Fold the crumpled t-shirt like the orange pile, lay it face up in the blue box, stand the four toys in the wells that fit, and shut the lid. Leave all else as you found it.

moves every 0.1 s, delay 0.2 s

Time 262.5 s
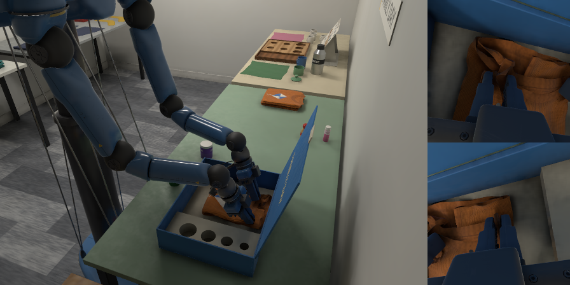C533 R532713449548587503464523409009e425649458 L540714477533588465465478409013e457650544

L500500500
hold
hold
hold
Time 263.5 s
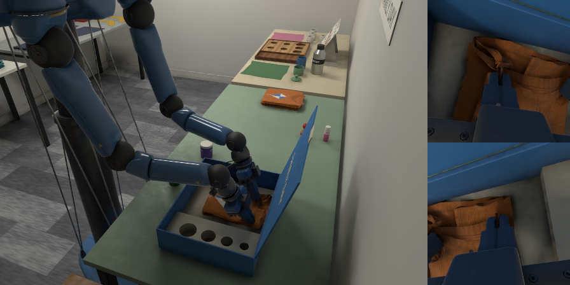C533 R532713449548587503464523409005e425649458 L540714477533588465464478409004e457650544

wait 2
R502496499 L502495500
R504492499 L505491499
R506491498 L507491498
R506493498 L507492498
R505496498 L507494498
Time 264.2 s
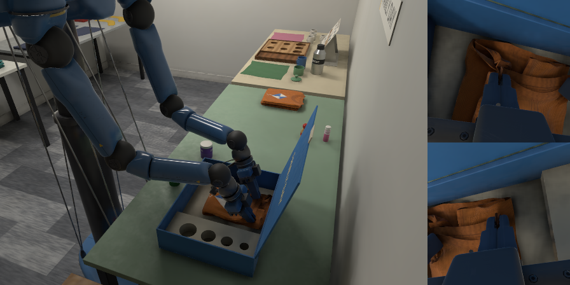C533 R533712449548587503464523409005e426649458 L541712477533588465464478409004e458649544

R505497498 L507496498
R506498498 L506499498
R506501499 L507500498
R505503499 L507501498
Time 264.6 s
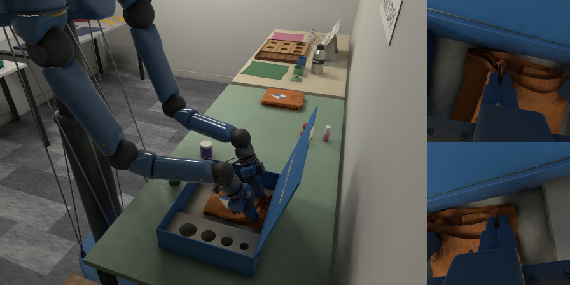C533 R535710448548587503464523409005e428648458 L544710476533588465464478409004e460648543

R506503498 L507503498
R506505498 L507505498
R505506499 L507505498
R502504499 L504503499
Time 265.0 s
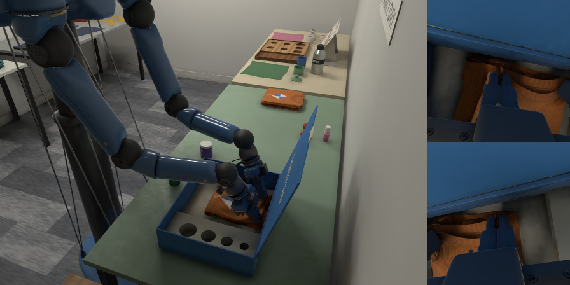C533 R538710447548587503464523409005e432646457 L547710475533588465464478409004e463647541

hold
R499500500
hold
hold
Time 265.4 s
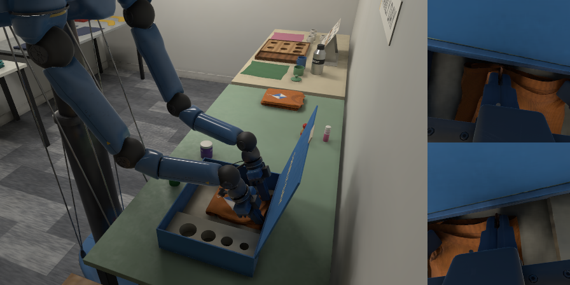C533 R540712447548587503464523409005e433645457 L549712474533588465464478409004e465646540

hold
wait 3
R500500500500500500510 L500500500500500500510
R500501500500500500508 L500501500500500500509
L500501500
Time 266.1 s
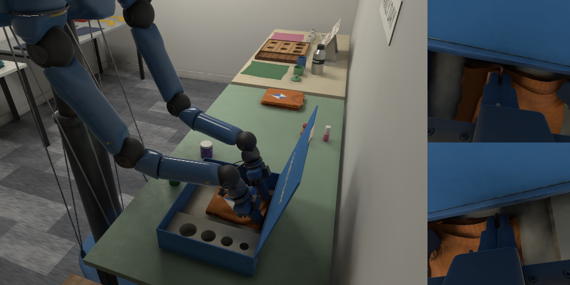C533 R540712447548587503464523409005e433645457 L549712474533588465464478409004e465646540

L500501500
R500500500 L500501500
hold
hold
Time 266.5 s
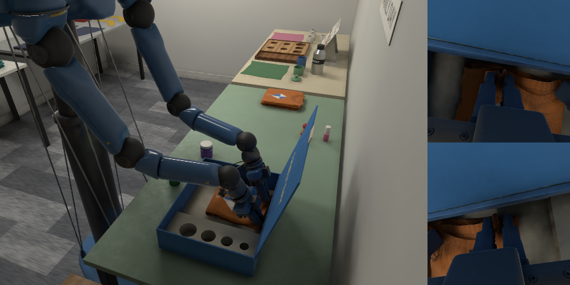C533 R540713447548587503464523409013e434645457 L549713474533588465464478409013e465645540

R500499500500500500507 L500500500500500500507
hold
R500500500
hold
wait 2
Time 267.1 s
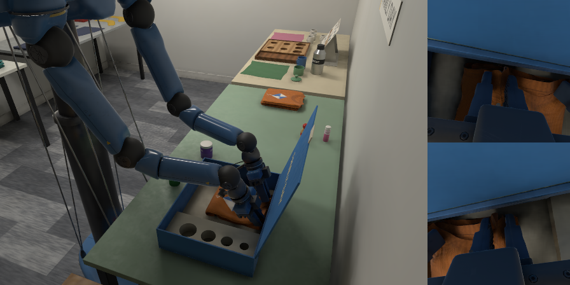C533 R540713447548588503464523409020e434645457 L549713474533588465464478409020e465645540

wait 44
R500500500500500500506 L499500500500500500506
hold
hold
L500499500
R499498500 L500498500
R498493501 L499494501
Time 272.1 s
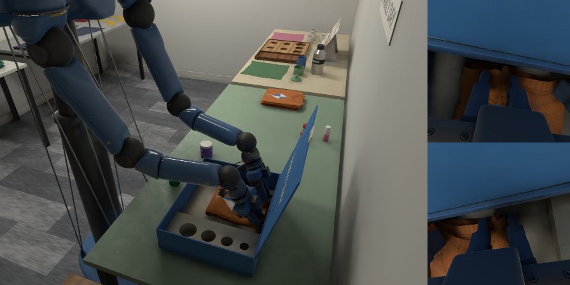C533 R540713447548588503464523409026e434645457 L549713474533588465464478409026e465645540

R497488501500500500504 L497488502500500500504
R495481501 L496480503
R492475501 L494475504
R491474501 L492474505
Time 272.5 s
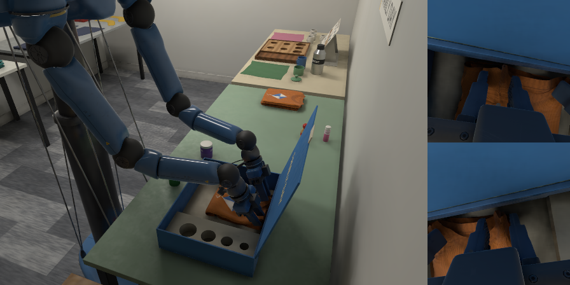C533 R539710447548587503464523409030e432646457 L548710474533588465464478409030e464646540

R490477501500500500507 L491476505501500500507
R488482502499500503500 L491481507503500501500
R486485502498499506505 L490485508505500502504
R483487503497499507500 L488487511506501502500
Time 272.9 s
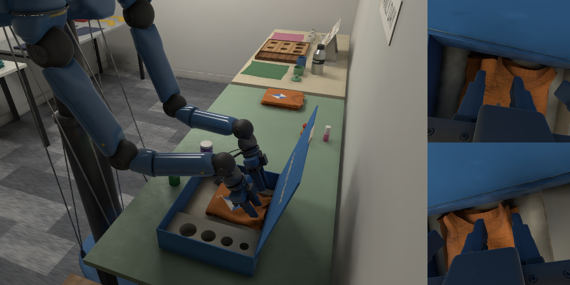C533 R535699448548587503464523409037e427648458 L545699476533588466464478409037e460648543

R479488504497499507504 L486487513506501502505
R476488506498499507500 L484488515506500503500
R473487506498500507505 L483488516506500503505
R470489507497500507500 L481489518507501503500
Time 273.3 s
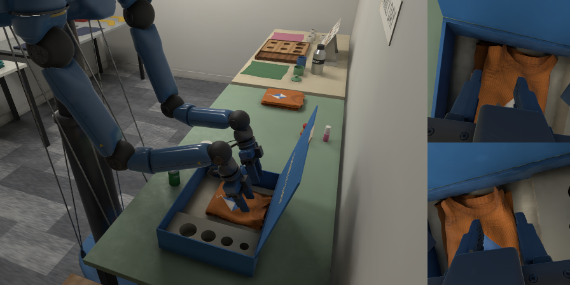C533 R527693449540592500463516408046e425649459 L540693481531591473464485408046e458649544

R468491507497499507505 L480490519507501502504
R465492508498499507500 L478492520506501502500
R463492508498500507505 L477493522506500503505
R461494509497500507500 L475494524506500503500
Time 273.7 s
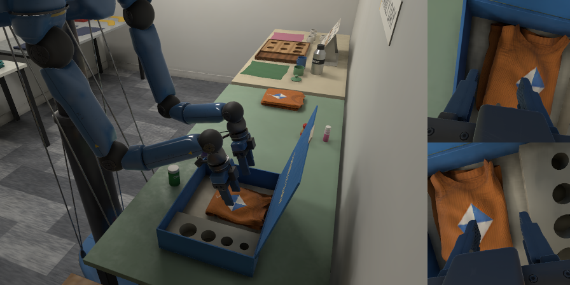C533 R514688452530595496463508407056e419651460 L532688489527595482464492407055e454651547

R462496509497499506500 L476495523506500502500
R476498505499499504500 L485497514504500502500
R493499502
hold
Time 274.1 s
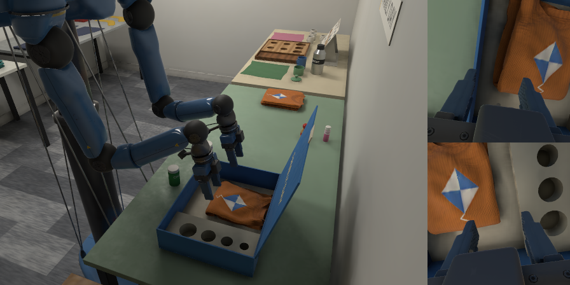C533 R497685455521597493463501407061e409654462 L521685499524597490464499407060e447653551

hold
hold
hold
R499499501
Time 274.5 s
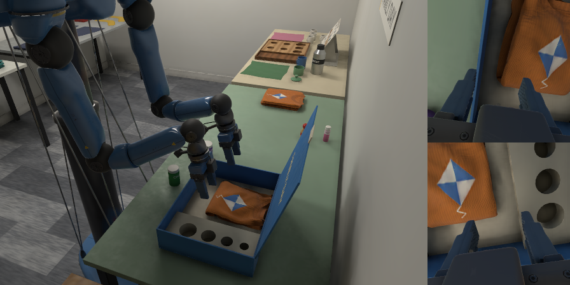C533 R496685456520598493463501407061e408654462 L520685500522597491464500407060e447653552

R499499501
hold
hold
R492501511500495499500 L494501512500508499503
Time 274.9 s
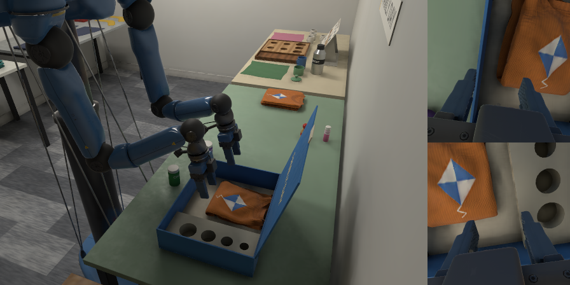C533 R496685456520598493463501407061e408654462 L520685500522597491464500407060e447653552

R483502522500491498503 L488502524499516499505
R479502525499489498500 L485502529498518499500
R479501525499489498500 L485502529499518499508
R480502525500489498500 L485503528499518499500
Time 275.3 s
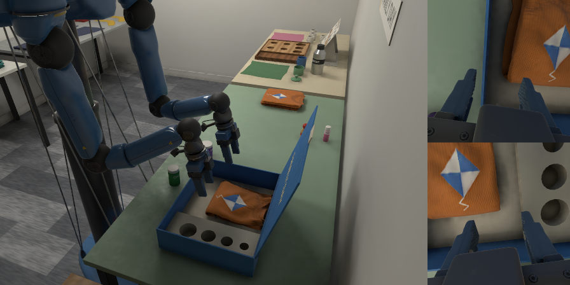C533 R492686461521598494470501405061e404654463 L518685505522597488453500412060e442654556

R481502524501489499505 L486503527499518500500
R481502524501488499500 L487503527499518500500
R481503524500488498500 L486503527499518499504
R481502524500489498500 L485503528500518499500
